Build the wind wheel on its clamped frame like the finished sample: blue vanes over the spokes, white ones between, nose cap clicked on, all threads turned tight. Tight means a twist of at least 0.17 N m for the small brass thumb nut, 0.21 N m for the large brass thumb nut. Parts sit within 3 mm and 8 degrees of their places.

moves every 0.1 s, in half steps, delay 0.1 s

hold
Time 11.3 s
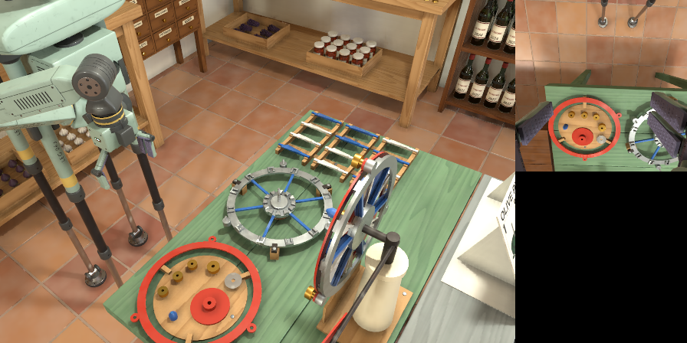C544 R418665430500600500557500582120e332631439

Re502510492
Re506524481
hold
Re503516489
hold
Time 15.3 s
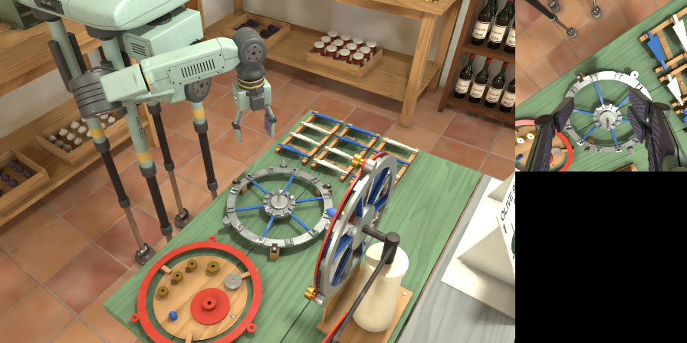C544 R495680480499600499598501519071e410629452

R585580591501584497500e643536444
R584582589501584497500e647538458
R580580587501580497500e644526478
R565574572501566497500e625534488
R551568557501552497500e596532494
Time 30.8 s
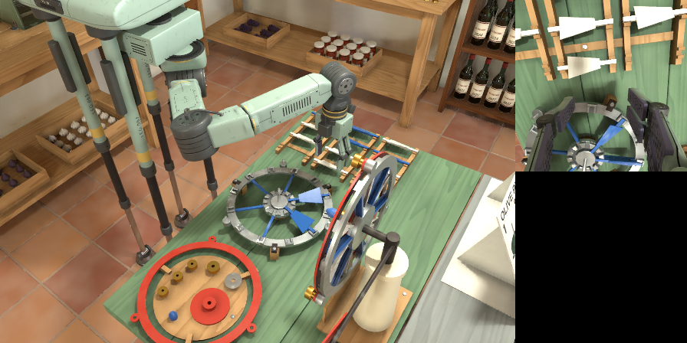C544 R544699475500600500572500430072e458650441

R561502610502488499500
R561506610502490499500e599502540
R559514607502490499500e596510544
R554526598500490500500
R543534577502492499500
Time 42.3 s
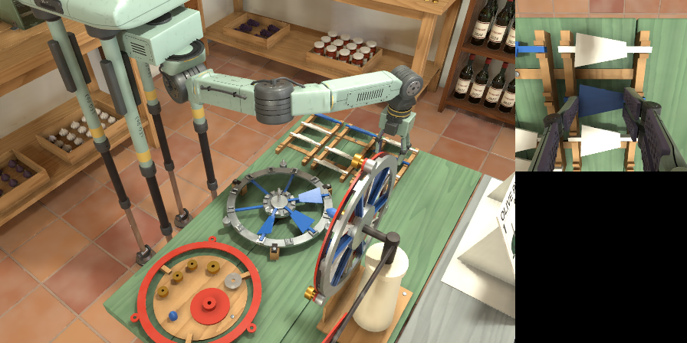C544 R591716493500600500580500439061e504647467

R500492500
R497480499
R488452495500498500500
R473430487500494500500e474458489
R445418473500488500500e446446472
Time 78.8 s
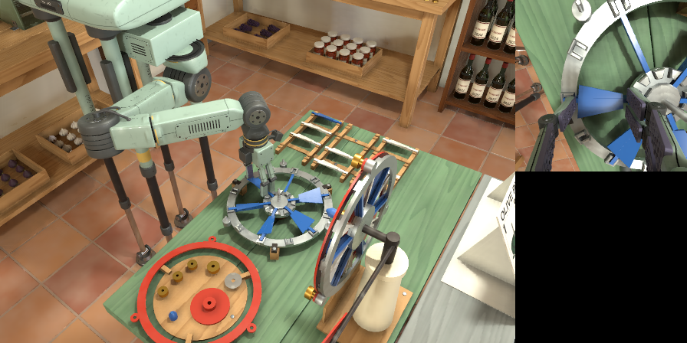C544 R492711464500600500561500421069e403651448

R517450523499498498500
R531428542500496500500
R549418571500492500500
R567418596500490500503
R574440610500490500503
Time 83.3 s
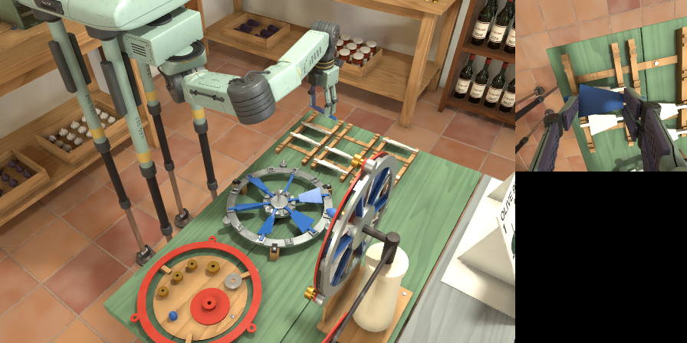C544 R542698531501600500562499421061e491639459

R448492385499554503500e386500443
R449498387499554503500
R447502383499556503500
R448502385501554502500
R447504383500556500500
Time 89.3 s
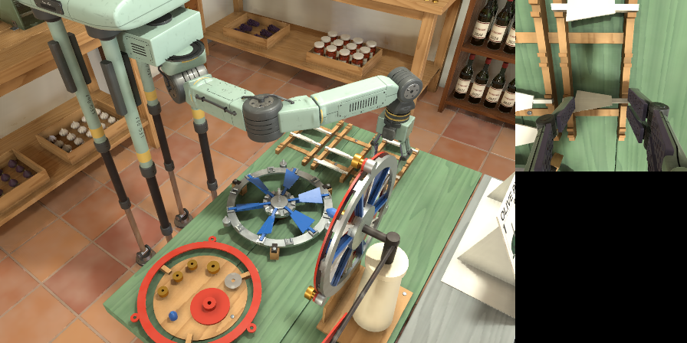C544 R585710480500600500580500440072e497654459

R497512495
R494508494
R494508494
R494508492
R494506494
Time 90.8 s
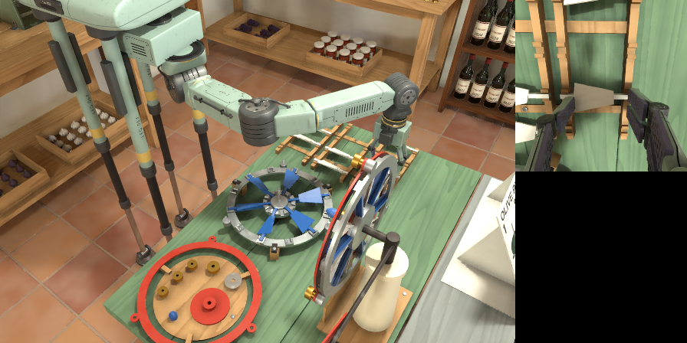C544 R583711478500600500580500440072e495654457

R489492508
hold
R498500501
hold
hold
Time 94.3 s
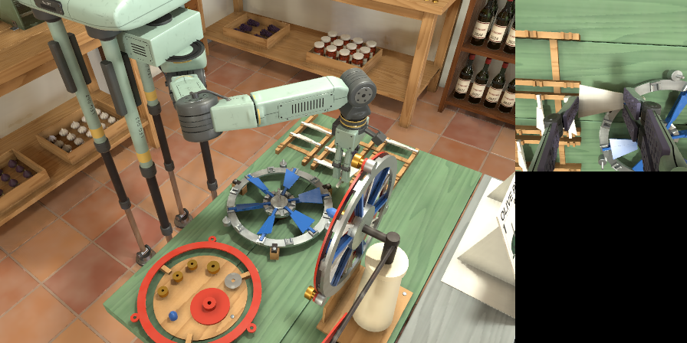C544 R548696455501600500429500430061e458639444

R431502451501604502500
R431504451500602500500e429504490
R431514451500602500500e430518487
R437526454500596500500e437514493
R452534465501576502500
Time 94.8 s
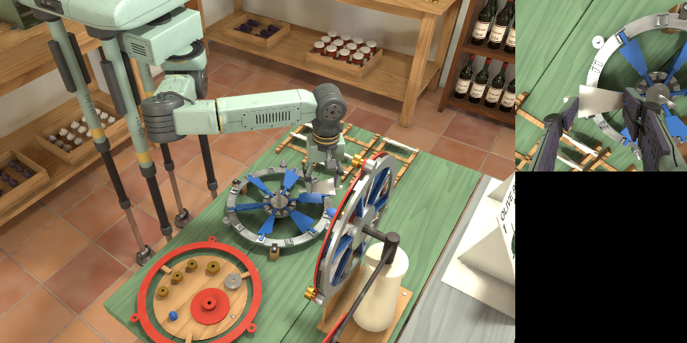C544 R531698443500600500401500512061e440638443

R466536475500554500500
R481528485500530500500
R493518495500512500500
hold
R500502500
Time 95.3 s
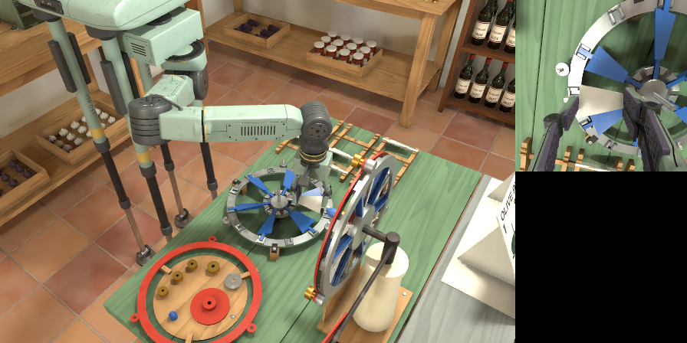C544 R526704440500600500407500538061e435639442

hold
hold
R500508500
R500518500
R500526500
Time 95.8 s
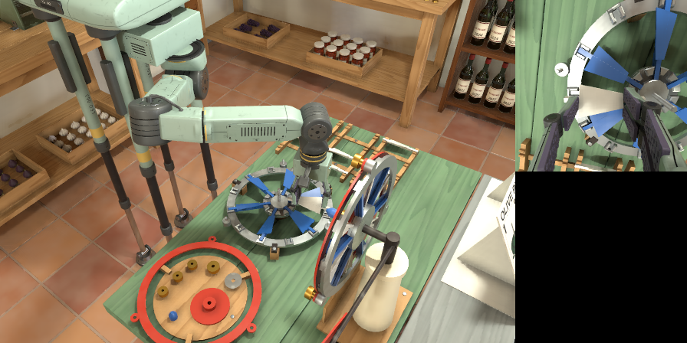C544 R526706440500600500407500538061e435640442

R500524500
R501518502
R501512502
R500510500
R497508499
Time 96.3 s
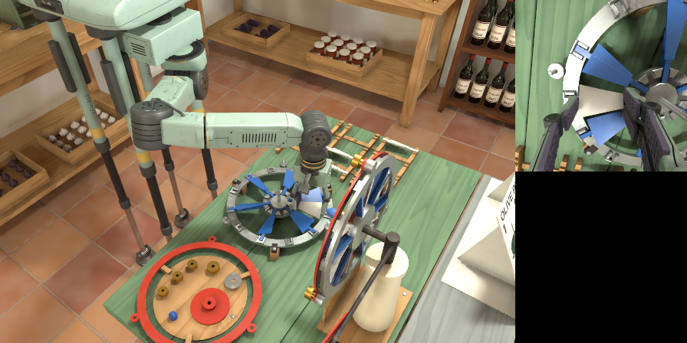C544 R526711440500600500407500538061e436642442

R498506501
R500504500500500500510
R500502500500500500508
hold
R500500500
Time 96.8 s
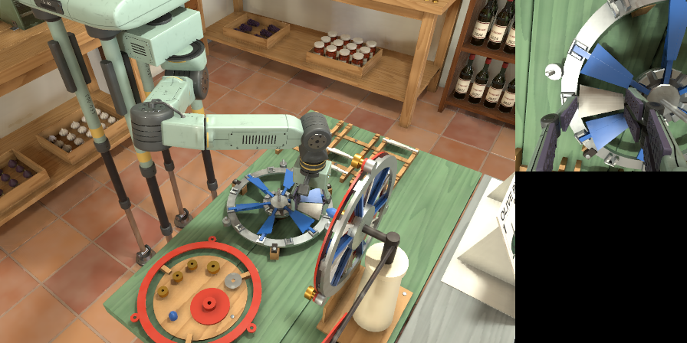C544 R526712440500600500407500537069e436642441

hold
hold
R500490500
R501476502
R505452513500502500500
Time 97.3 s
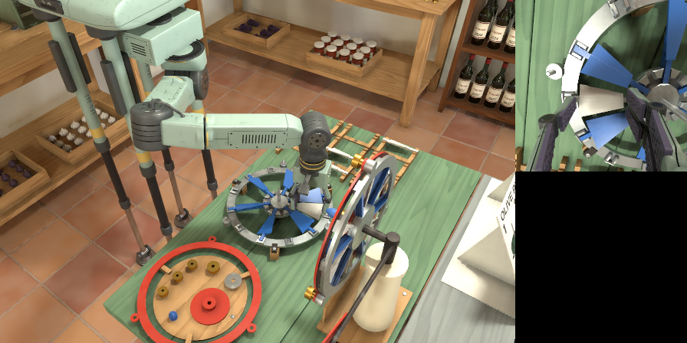C544 R526709440500600500407500538069e435641442

R511434528500506500500
R525430559500510500500e525482505
R535444588500514500500e542492503
R545468610500516500500e559490505
R548490620500520500500e569482511
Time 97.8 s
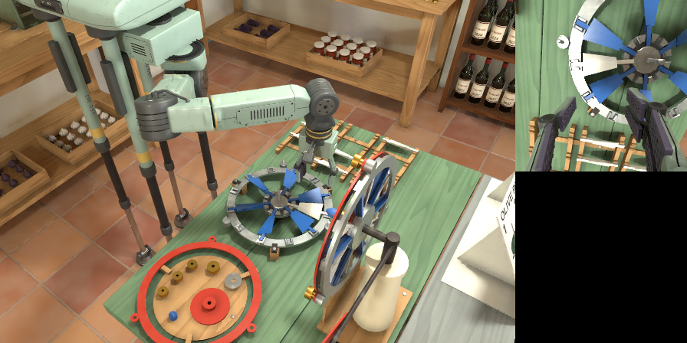C544 R533695456500600499411501546069e443636443

R549516621501520502500
R547536618501518502500
R540550597502516499500
R531554576502512499500
R517542541502506499500
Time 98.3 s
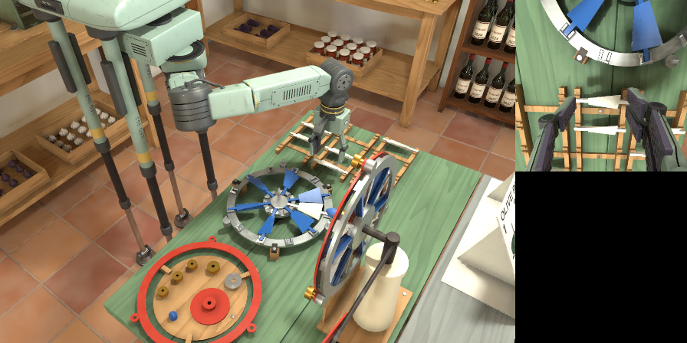C544 R543703482500600499419500559069e459634446

R508526519502502499503
R500512504
hold
hold
hold
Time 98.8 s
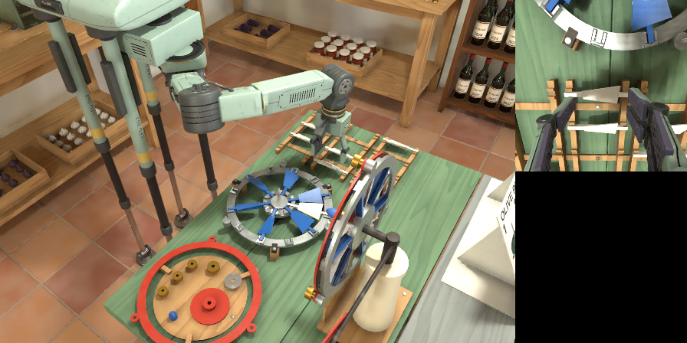C544 R544708486500600500420500560072e463636447

hold
hold
R502510499
R502522499500502500500
R502530499
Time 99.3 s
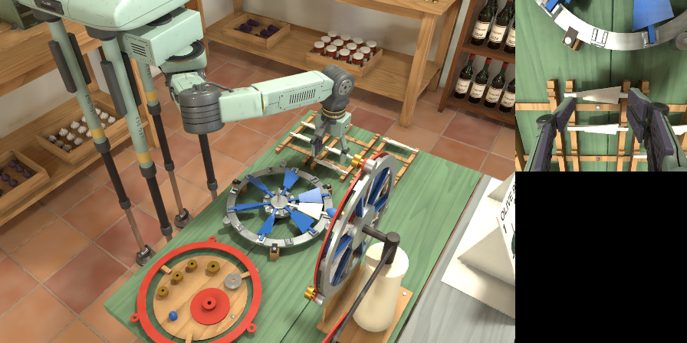C544 R544710485500600500420500560072e464637446

R500530500
R498524501
R500518500
R500510500
R500506500500500500482
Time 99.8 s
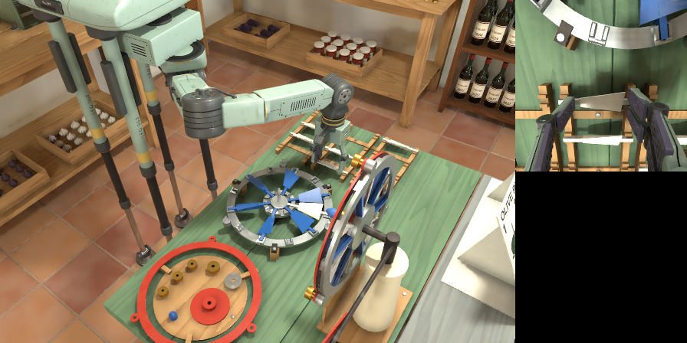C544 R544715485500600500421500561072e464639446

hold
R500502500
hold
hold
hold
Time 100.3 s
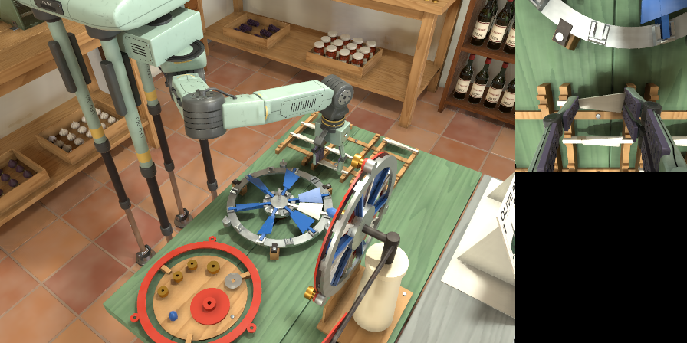C544 R544715485500600500421500561061e465639446

R500500500499500498492
R500496500
R500490500
R499484498
R498476496500496500500
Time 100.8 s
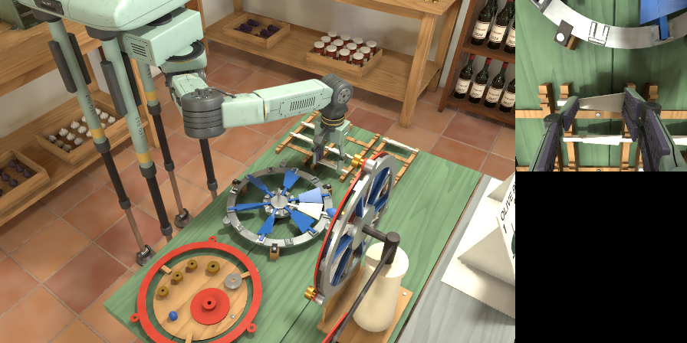C544 R544714485500600500420500561061e464639446

R492458486501484502500e483492498
R482438471501468502500e468490495
R470428448500442500500e447494490
R459432431498422501500e434500487
R452454419498410501500e432520484
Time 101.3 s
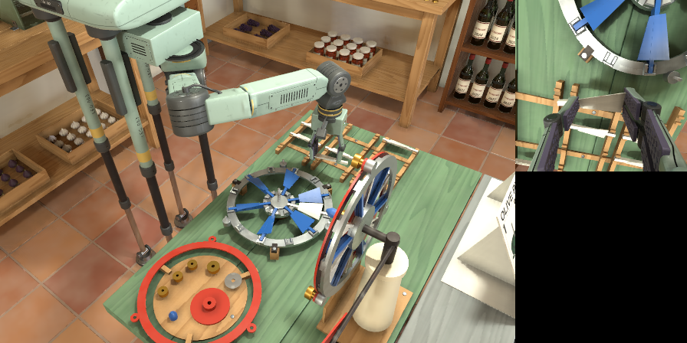C544 R540701478501600500406501534061e457636445

R449474414499404503500
R448490410501398502500
R449498412498400501500
R449502414498400501500
R449502414498402501500
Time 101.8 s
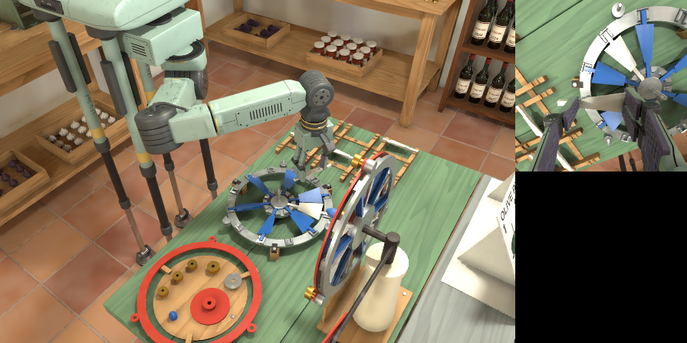C544 R525695454500600500418500443061e436646441

R449502412499398503500
R449506414498400501500e448506505
R450516415498402501500e451506506
R452526419498410501500
R463536438500428500500
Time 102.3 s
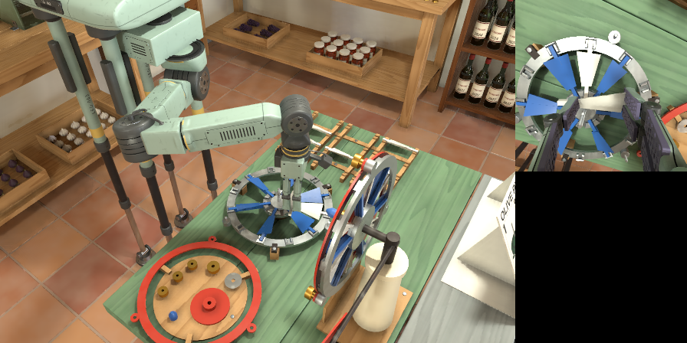C544 R512698432500600500490500401061e424651441

R475536457500450500500
R486526478498472501500
R495514491
R502506499500498500500
hold
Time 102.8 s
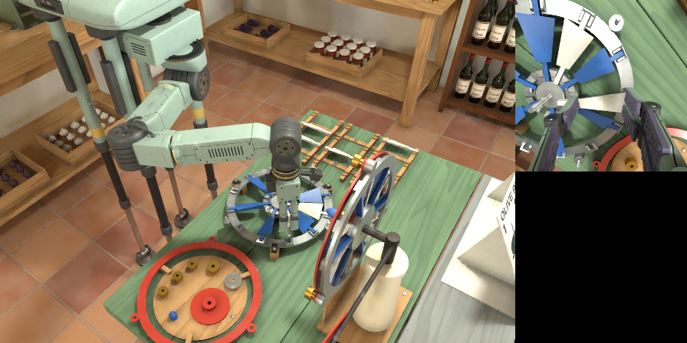C544 R509704426500600500513500401061e421656441

R500500500
hold
R500500500
R500510500
R498520501
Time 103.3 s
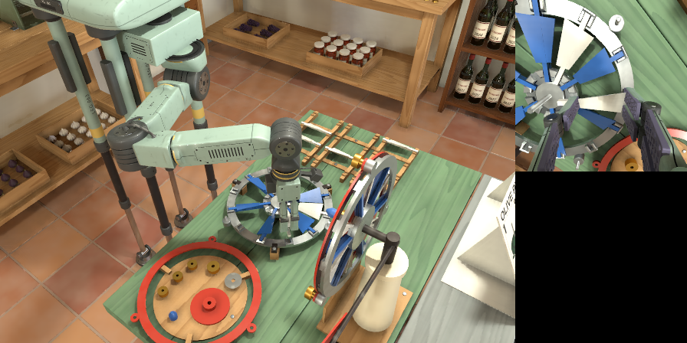C544 R509704426500600500513500401061e421656441

R498524501
R500522500
R500520500
R500514500
R500510500
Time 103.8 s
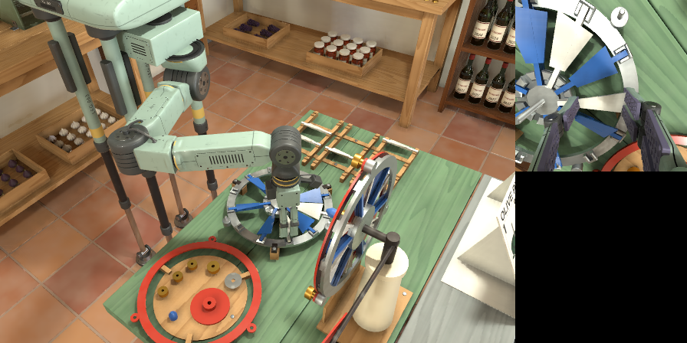C544 R509710426500600500513500401061e420659441

R500508500
R500506500
R500502500500500500510
R500500500500500500508
hold
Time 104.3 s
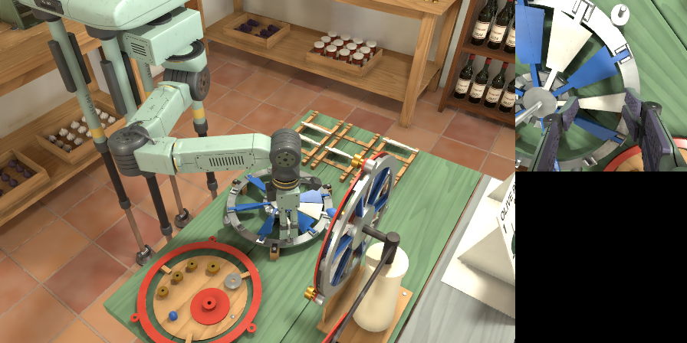C544 R509711426500600500513500401068e420659441

hold
hold
hold
R501490502
R504476507
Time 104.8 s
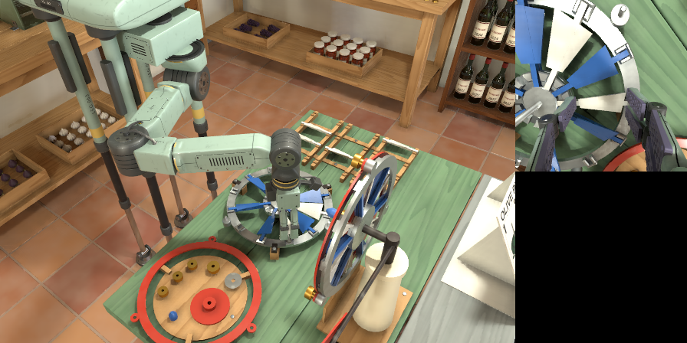C544 R509711426500600500513500401069e420659441

R515448524498494501500
R530428548500486500500
R549414578500474500500e542436502
R562420599500468500503e556424507
R572438614500464500500
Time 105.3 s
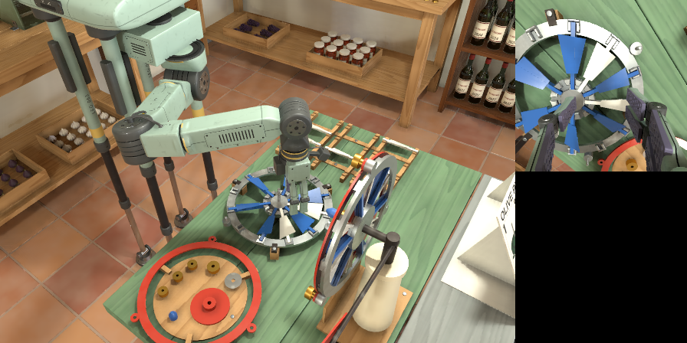C544 R518694440500600499529499404069e428646441

R572464618501464502500
R572484618503464501500
R573496615502464499500
R574504617502464499500
R574512617500464500500
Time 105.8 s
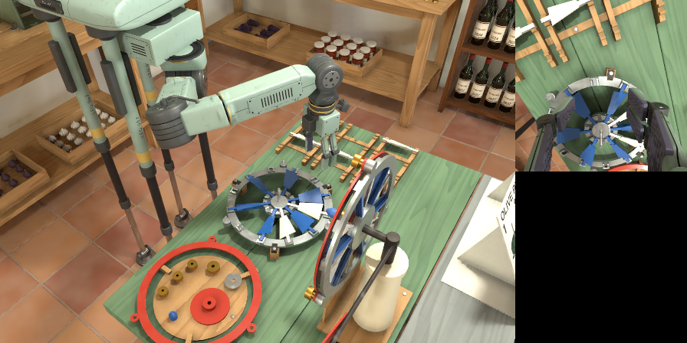C544 R537689470500600500558500418072e452641443

R570534615500464500500
R568558611502466499500
R561574597502470499500
R548576574501476497500
R529558546501486497500
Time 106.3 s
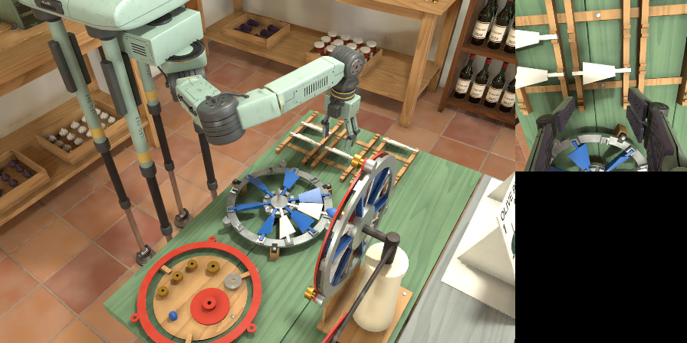C544 R553703496499600499578500437072e477646448

R513536520502494499500
R503514505
R501506502
hold
hold
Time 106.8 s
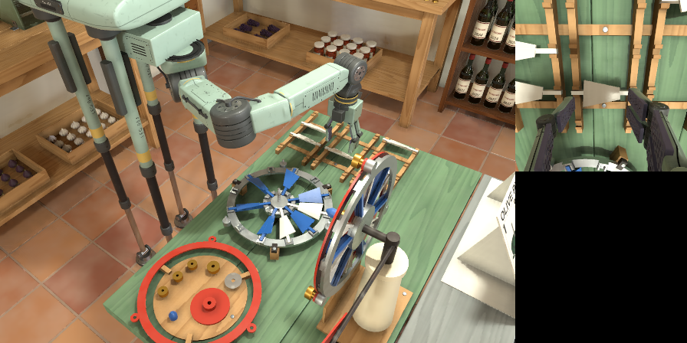C544 R555708499500600500580500440072e480648449

R499510498
R501522497499500498500
R501532497
R501530497
R500524500
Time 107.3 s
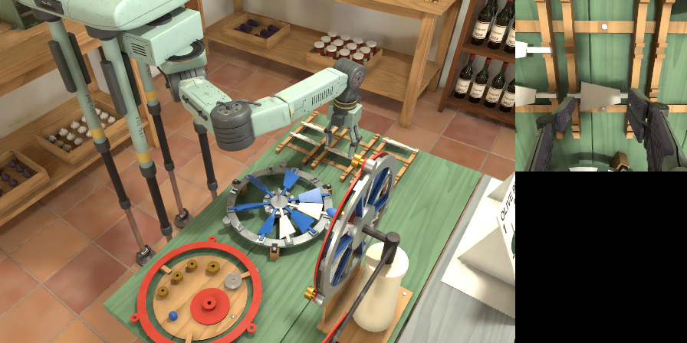C544 R555713499500600500580500440072e480651448

R500518500
R500512500
R500506500500500500482
R500502500
hold
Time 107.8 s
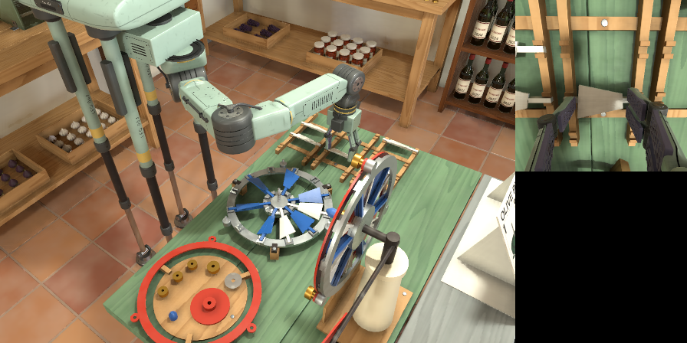C544 R555716499500600500580499440065e480652448

hold
hold
hold
R500502500500500500492
R500498500
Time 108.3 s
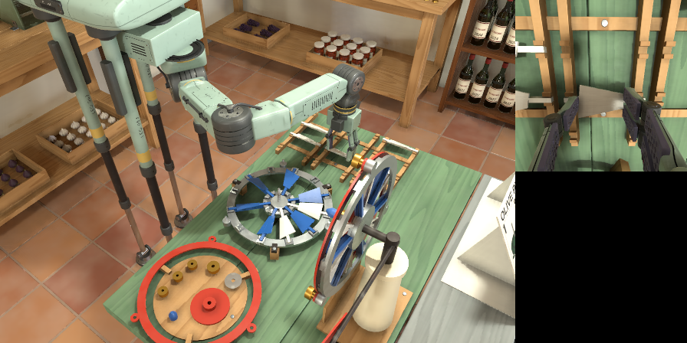C544 R555715499500600500580500440061e480652448

R500492500
R497484499
R495474496500498500500
R484452483500490500500
R467432468500482500500
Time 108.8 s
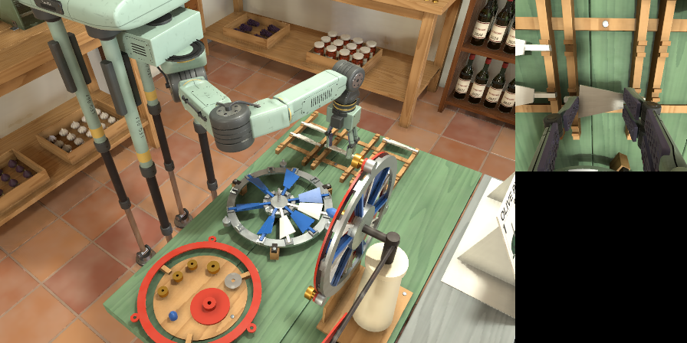C544 R554712498500600500580499441061e479651448

R443418444500468500500
R425420427501458502500
R413428413499452503500e395496472
R409442410499448503500e390502477
R407464407499446503500e380490487
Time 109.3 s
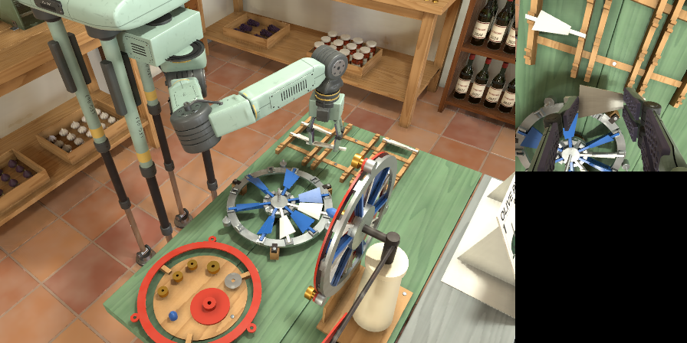C544 R534691479501600500597499475061e453646441

R408486408499448503500e380490496
R407498407499448503500e376488505
R408500408499448503500e387504508
R408500408499448503500e390496518
R409502410498448501500e397502523
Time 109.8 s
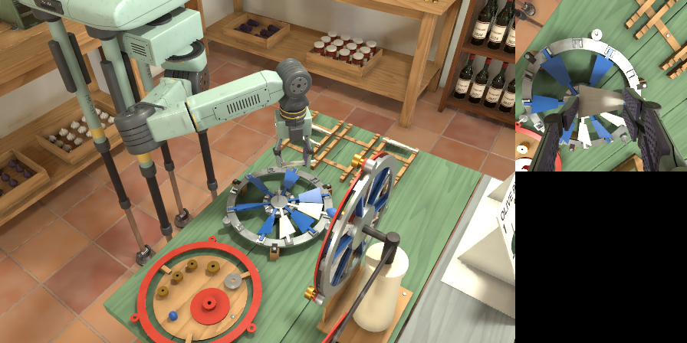C544 R511689456501600500598499521061e423645443

R408502408498448501500e399492531
R413508413500450500500e414502530
R426524424499456503500e434518521
R444544441499466503500e454538511
R468562465498480501500e471542504
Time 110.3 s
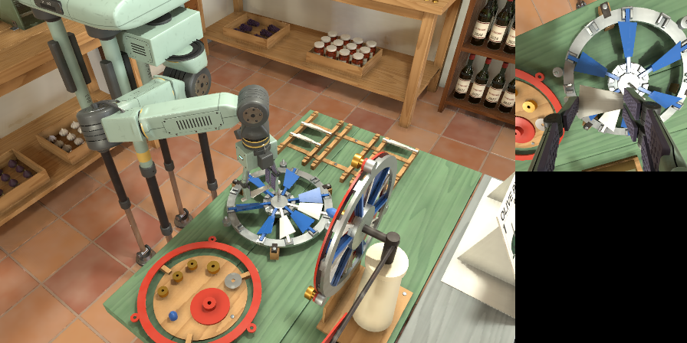C544 R492692437501600500583499556061e404646448

R485566485498490501500
R496550497
R500530500
R502512499
hold
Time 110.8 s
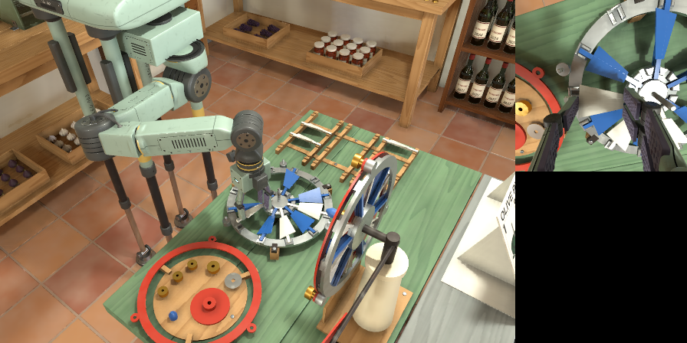C544 R488705433500600499579500561061e400654449

hold
hold
R501508502502500499500
R501518502
R500524500
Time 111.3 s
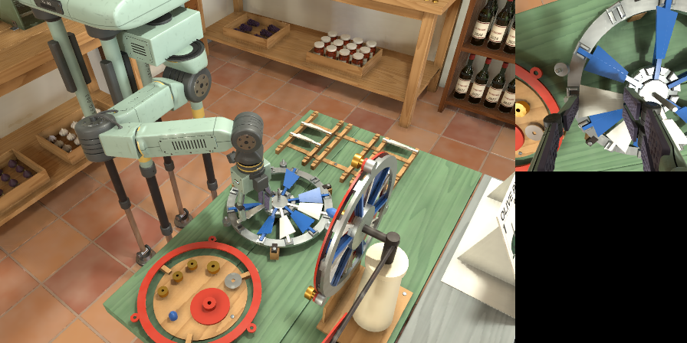C544 R489706434500600500579500561061e400655449

R500524500
R500518500
R500514500
R500510500
R500508500
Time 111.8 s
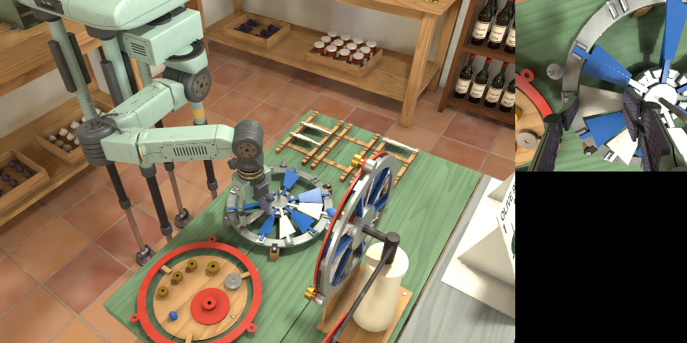C544 R489711434500600500579500561061e400658448

hold
R500504500500500500510
R500502500500500500508
hold
hold
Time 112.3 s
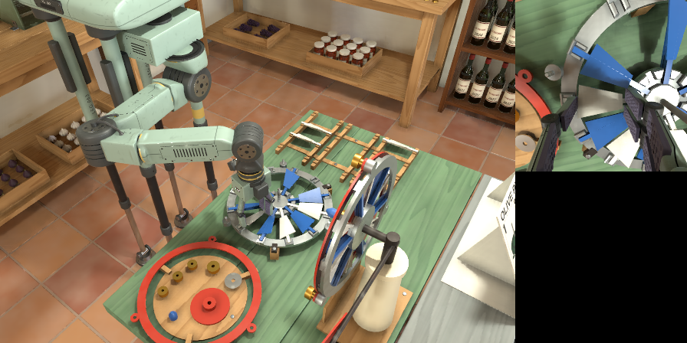C544 R489712434500600500579499561069e400658448

hold
hold
R500492500
R500478500
R501454502
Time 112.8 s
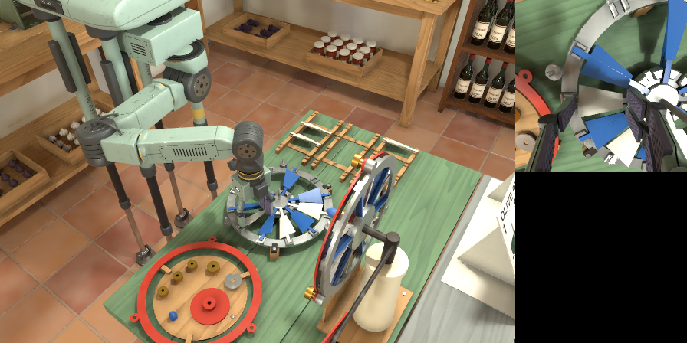C544 R489710434500600500579499561069e400657448

R503434510500504500500
R514424531500514500500
R526428557500524500500
R538446584500536500500
R547470602500544500500
